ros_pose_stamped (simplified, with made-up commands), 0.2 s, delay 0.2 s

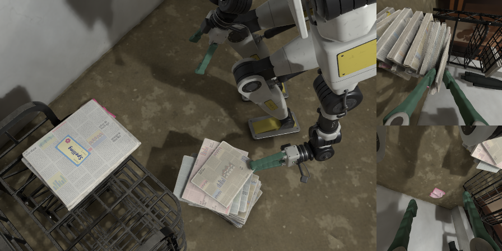R 356 10 479, 43 0 -90, 0 100 0, 124. L 189 350 224, 98 8 -21, 21 1 98, 21. Camera 479 748 1407, -5 -45 -89, -99 13 -1
right_pose: {position: {x: 0.3563, y: 0.0103, z: 0.4787}, orientation: {x: 0.000, y: 0.975, z: 0.000, w: 0.222}}
right_gripper: {position: 0.1240}
left_pose: {position: {x: 0.1891, y: 0.3503, z: 0.2241}, orientation: {x: 0.528, y: 0.570, z: 0.464, w: 0.426}}
left_gripper: {position: 0.0209}

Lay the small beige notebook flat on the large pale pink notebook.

right_pose: {position: {x: 0.3562, y: 0.0103, z: 0.4788}, orientation: {x: 0.000, y: 0.975, z: 0.000, w: 0.222}}
left_pose: {position: {x: 0.1743, y: 0.3487, z: 0.2235}, orientation: {x: 0.539, y: 0.584, z: 0.446, w: 0.412}}
left_gripper: {position: 0.0249}
